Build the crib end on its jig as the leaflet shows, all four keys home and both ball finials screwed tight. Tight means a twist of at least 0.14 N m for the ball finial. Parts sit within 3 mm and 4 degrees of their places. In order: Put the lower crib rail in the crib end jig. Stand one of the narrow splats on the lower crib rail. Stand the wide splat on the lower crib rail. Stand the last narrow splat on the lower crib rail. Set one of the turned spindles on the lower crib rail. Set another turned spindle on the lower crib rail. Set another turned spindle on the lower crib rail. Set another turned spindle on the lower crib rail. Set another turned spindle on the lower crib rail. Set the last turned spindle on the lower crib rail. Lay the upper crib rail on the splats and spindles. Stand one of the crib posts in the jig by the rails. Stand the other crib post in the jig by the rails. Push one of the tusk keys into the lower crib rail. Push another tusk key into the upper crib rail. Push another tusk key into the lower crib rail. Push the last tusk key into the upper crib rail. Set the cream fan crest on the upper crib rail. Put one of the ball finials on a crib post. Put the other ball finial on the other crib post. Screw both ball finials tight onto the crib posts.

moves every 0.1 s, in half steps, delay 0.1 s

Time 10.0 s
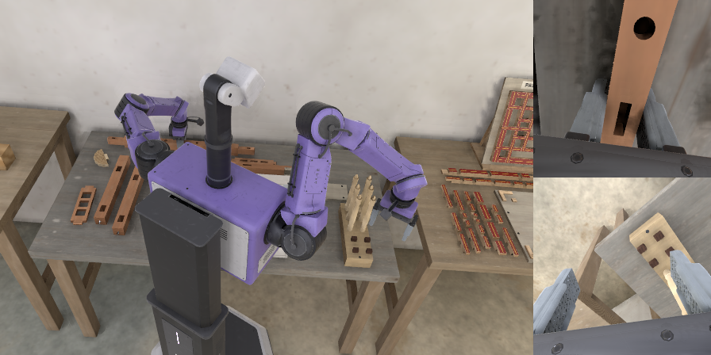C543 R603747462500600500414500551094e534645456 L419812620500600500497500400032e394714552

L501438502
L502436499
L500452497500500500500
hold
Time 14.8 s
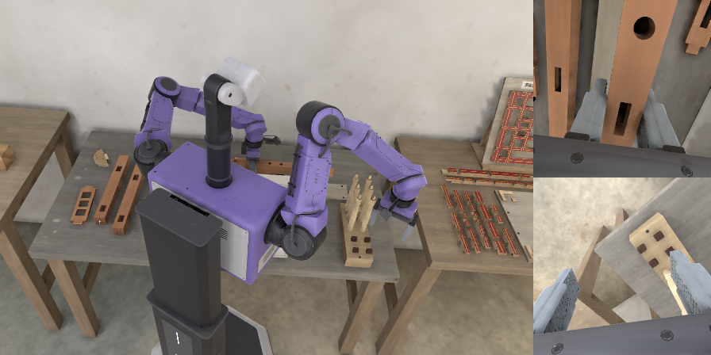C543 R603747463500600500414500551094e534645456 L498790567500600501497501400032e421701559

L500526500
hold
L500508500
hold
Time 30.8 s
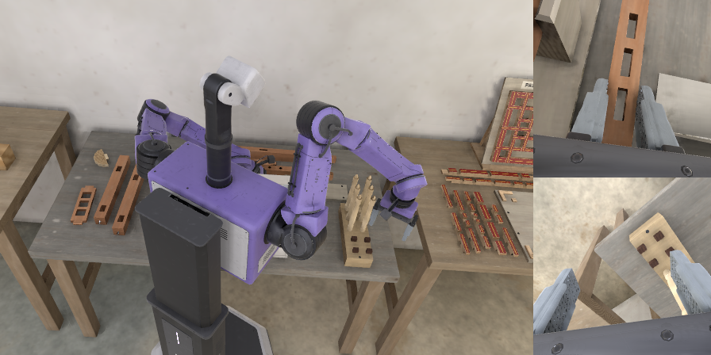C543 R603747462500600500414500551094e534645456 L519793543561579495504491401031e408717557

L425360516460464536500
L413366521455462540500
L404372528455460543500
L395382536452456545500
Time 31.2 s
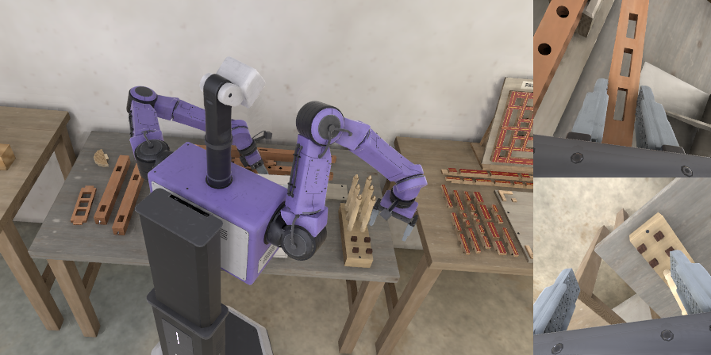C543 R603747462500600500414500551094e534645456 L509774545549587490524475406031e401707555

L387392542450452550500
L384408548448450554500
L382420552448450554500
L384436555448450556500
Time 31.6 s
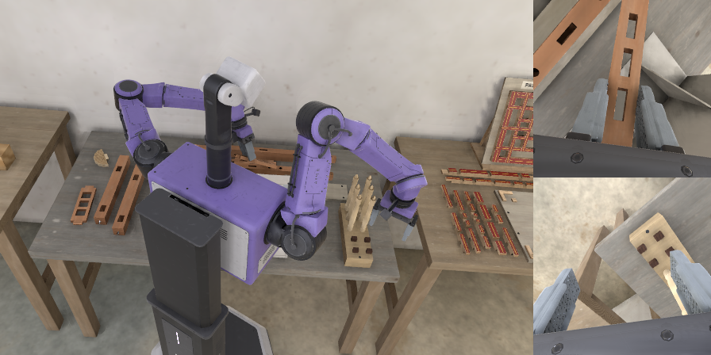C543 R603747462500600500414500551094e534645456 L492758552531592477554463424031e393700551

L386448557448450556500
L391458557449452558500
L397466555449452558500
L406474550449452558500e525490511
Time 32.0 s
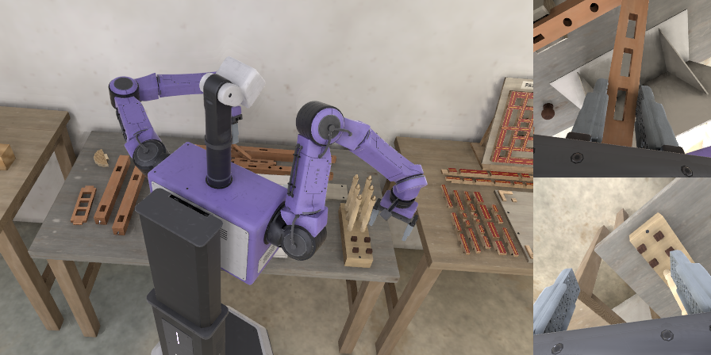C543 R603747462500600500414500551094e534645456 L472748562510589455584468456031e392696550

L417478544451452557500
L432486534452454555500
L450492524456458553500
L469508513467470538500
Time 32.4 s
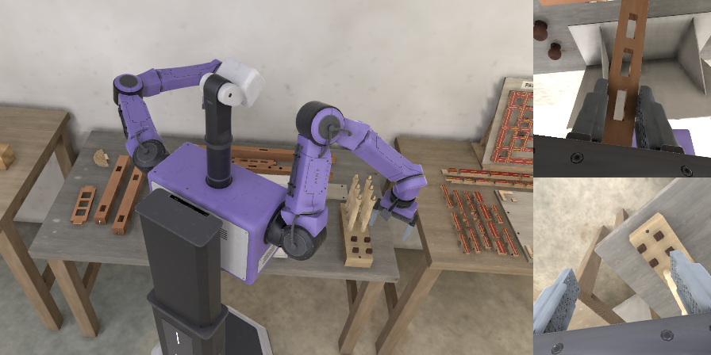C543 R603747463500600500414500551094e534645456 L460745568500575434598487486031e396695552

L485524507481482524500
L494526502
hold
hold
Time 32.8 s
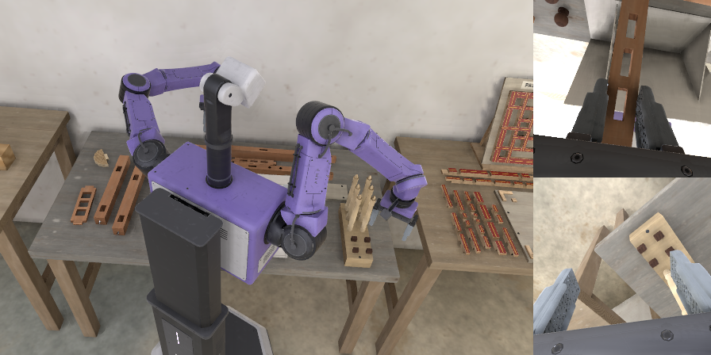C543 R603747463500600500414500551094e534645456 L457747569498567426600500497031e399695553

hold
hold
L500508500
L501516502503500500500
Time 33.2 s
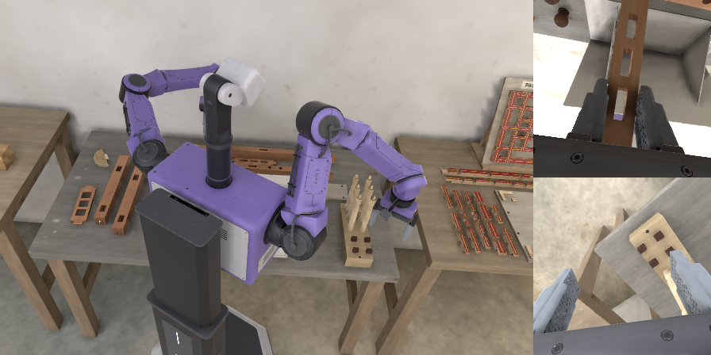C543 R603747462500600500414500551094e534645456 L457748569498567426600500497031e399696553

L501524502
L500526500
L500528500
L500526500
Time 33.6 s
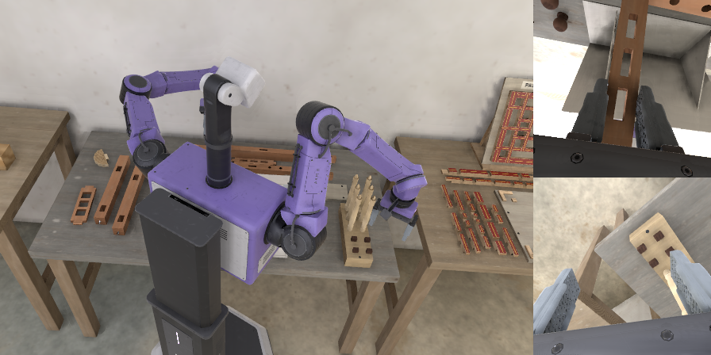C543 R603747462500600500414500551094e534645456 L457752569497568426600501497031e399697554

L501520502
hold
hold
L500504500
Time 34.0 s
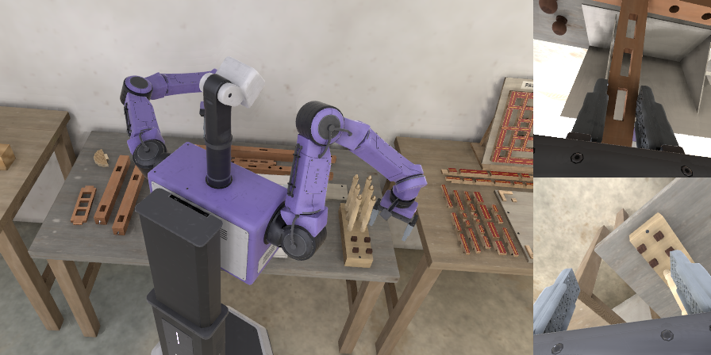C543 R603747462500600500414500551094e534645456 L457754569498567426600500497031e399698554

hold
hold
L501500502
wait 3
L500500500
hold
hold
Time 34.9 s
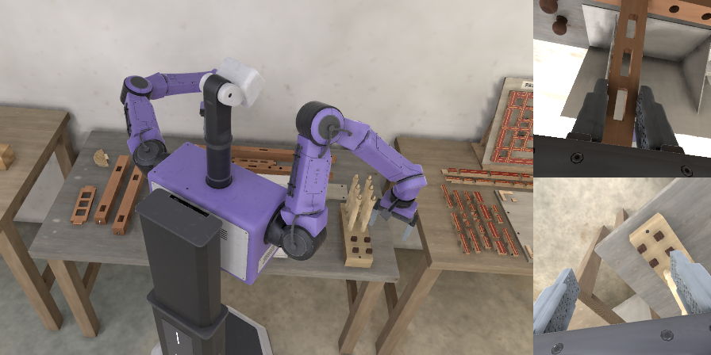C543 R603747462500600500414500551094e534645456 L457754569497567426600501497031e399698554

L501500502500500500500
L501500502500500500517
L500502500
hold
hold
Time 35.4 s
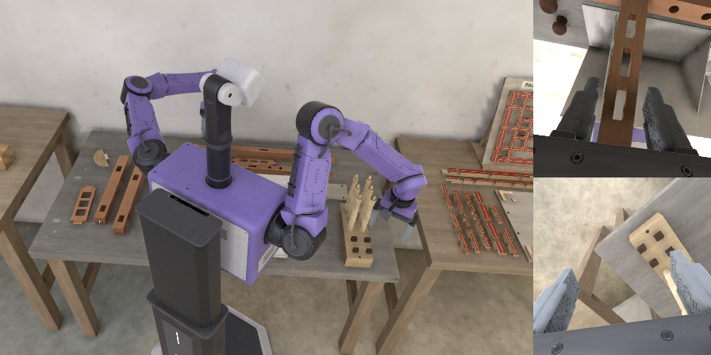C543 R603747462500600500414500551094e534645456 L457754570497567426600501497048e399698554

hold
hold
L500496503
L500486516
L500470531
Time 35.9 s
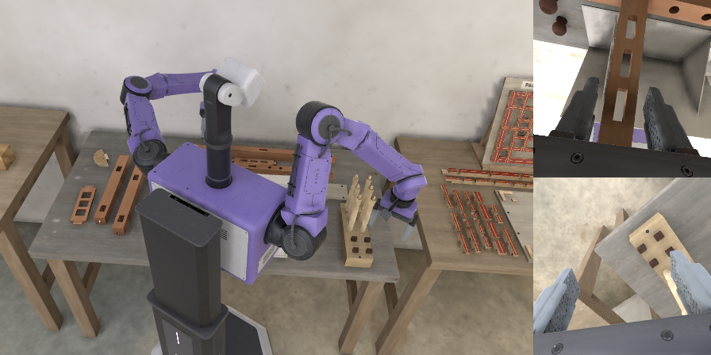C543 R603747462500600500414500551094e534645456 L457754569497568426600500497048e399698554

L503450547
L501430548
L503406519
L504392476
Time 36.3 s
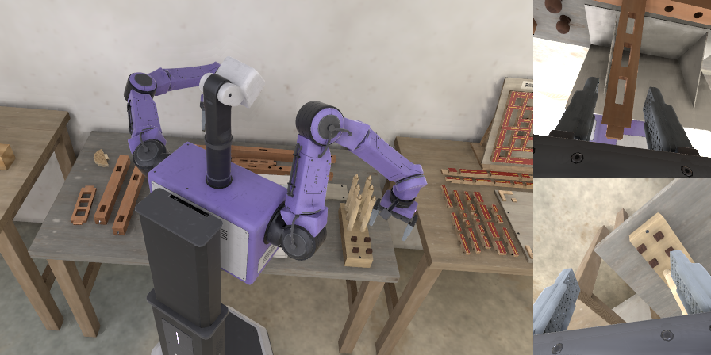C543 R603747463500600500414500551094e534645456 L457747576498567426600500497048e405693554

L511402429
L516424395
L525458380
L530482383
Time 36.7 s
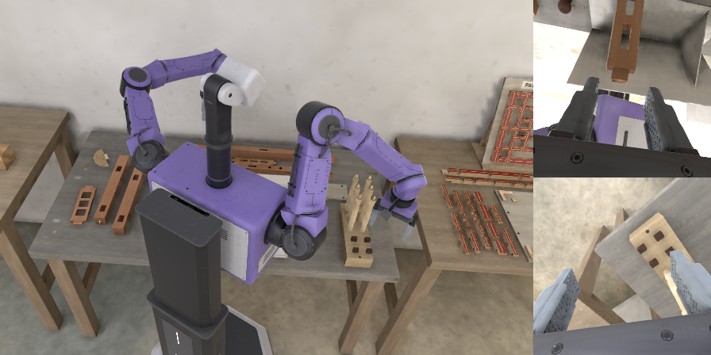C543 R603747462500600500414500551094e534645456 L459733568498568427600500497048e399689551

L527498404
L522502430
L512502458
L506502479
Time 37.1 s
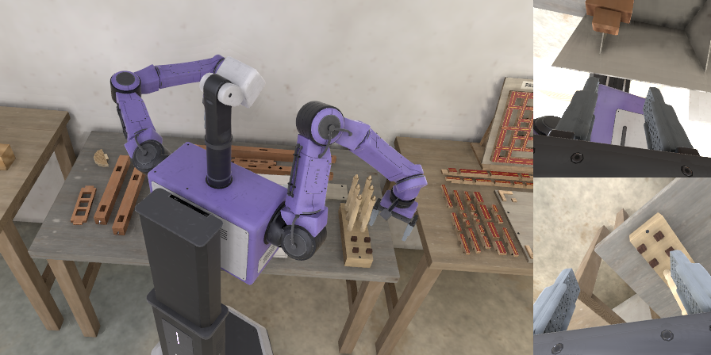C543 R603747462500600500414500551094e534645456 L463731552497568427600501497048e392692549

hold
hold
hold
hold
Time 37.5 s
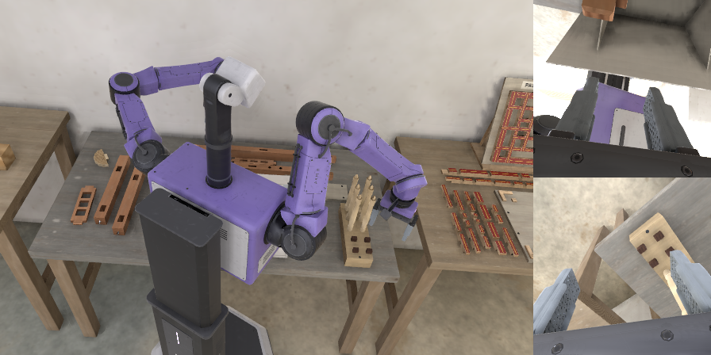C543 R603747463500600500414500551094e534645456 L463731550497568426600501497048e392693549

B500500506
B500500520
R498500501 B500500539
L496500501 B500500553
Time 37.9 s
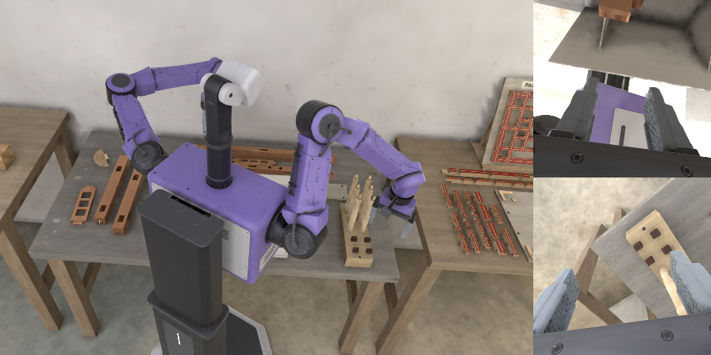C543 R602747470500600500412500547094e533645459 L458731549501568426600501502048e386693545

R495498504 B500500561
B500500560
B500500552
B500500536
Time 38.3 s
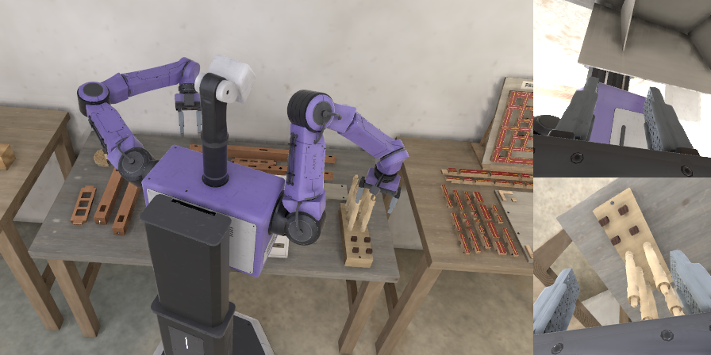C543 R594747492500600500405500531094e529645470 L439732546514567428598500519048e369693529

B500500517
R504502498
L504500500
R504500498
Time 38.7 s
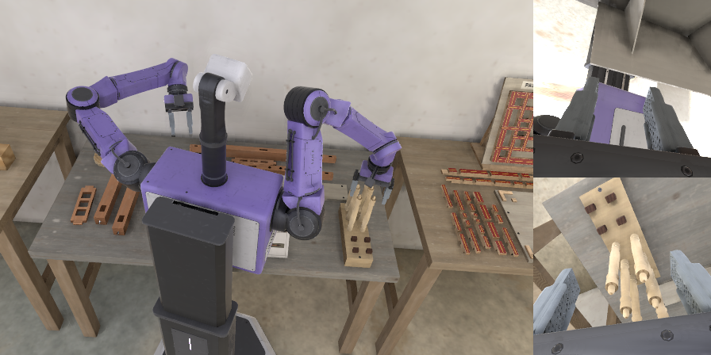C543 R593747496500600500404500528094e528645472 L436731545516568428597500522048e367693526

hold
hold
hold
hold
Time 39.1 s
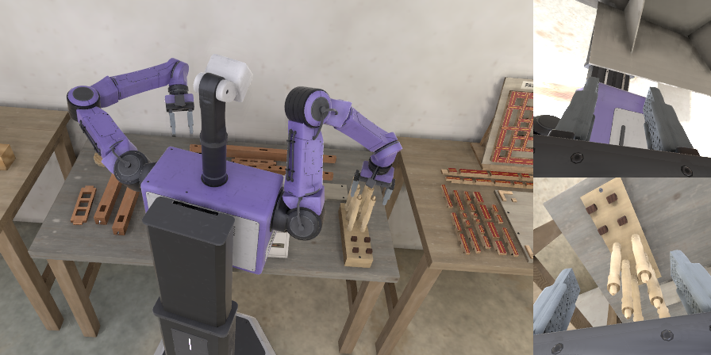C543 R593747495500600500404500528094e528645471 L436732545516568428598500522048e367693526

L480514500500500500528
L453534500502502499500
L417560502503504501500
L386580503504506500500
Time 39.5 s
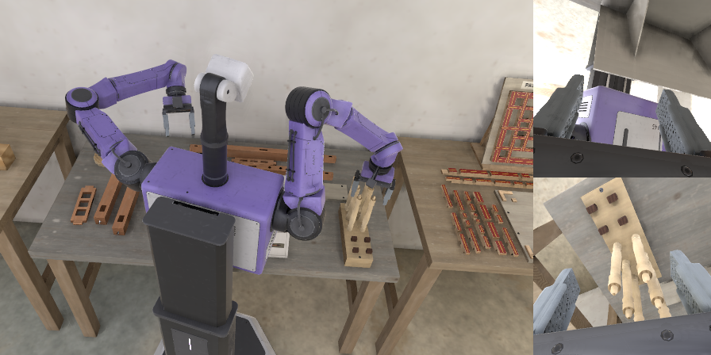C543 R593747495500600500404500528094e528645471 L431736545516568428598500521076e364694524

L368594503503506501500
L359602503504508500500
L357604502
L356604500504508503500
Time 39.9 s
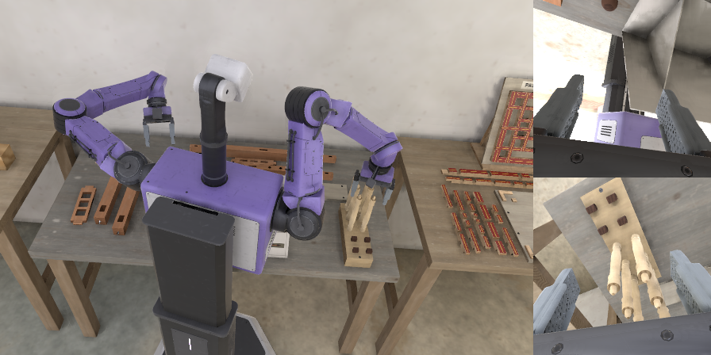C543 R593747495500600500404500528094e528645471 L410751546514569429598499519076e356700516

L354604501504508503500
L354604501505508502500
L354606501505508502500
L354606501505508502500
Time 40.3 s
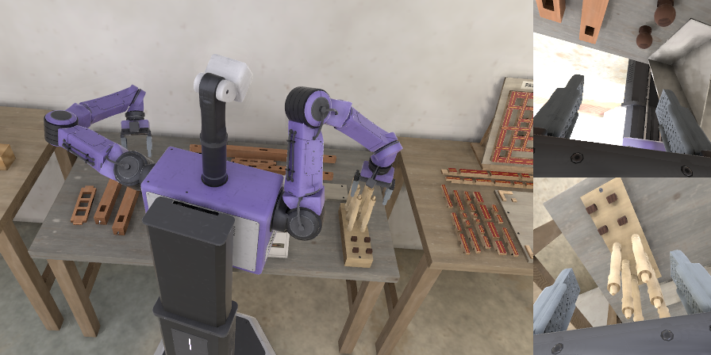C543 R593747495500600500404500528094e528645471 L388767546511571430599499515076e351706509

L354606501505508502500
L352604501505508502500
L352604501505508502500
L353604503505508502500
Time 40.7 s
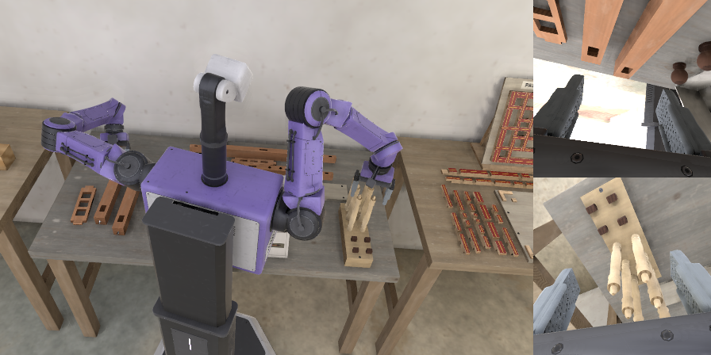C543 R593747495500600500404500528094e528645471 L368781546509572431599499512076e350708508

L358602503505508502500
L365596504505508502500
L389578504
L418558504506506504500
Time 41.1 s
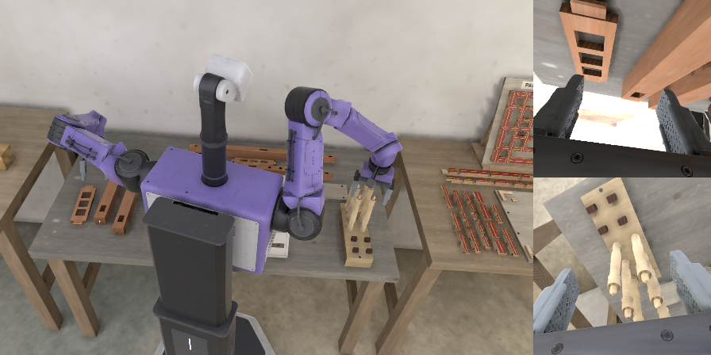C543 R593747495500600500404500528094e528645471 L346796547507573432600499509076e354710514

L451534503
hold
hold
hold
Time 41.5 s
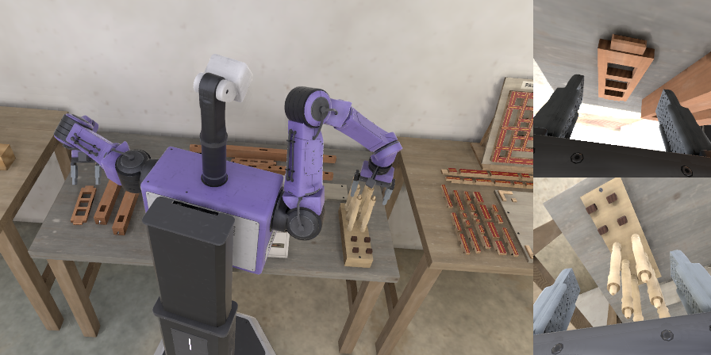C543 R593747495500600500404500528094e528645471 L338802547505574433600500507076e357713518

L498502501500500500500
hold
L500500500
L501500497
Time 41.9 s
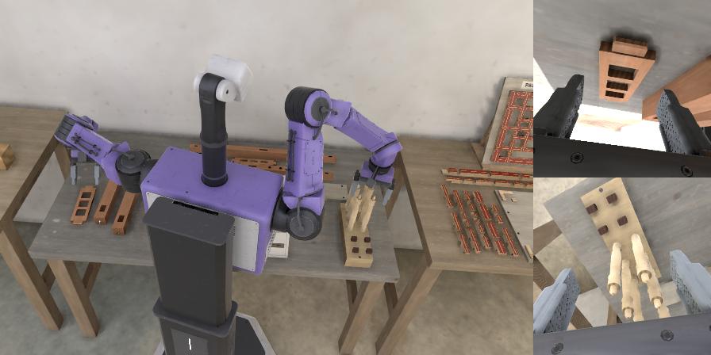C543 R593747495500600500404500528094e528645471 L338802547505574433600500507076e357713518

L500508491
L500520480
L499532470
L501540464
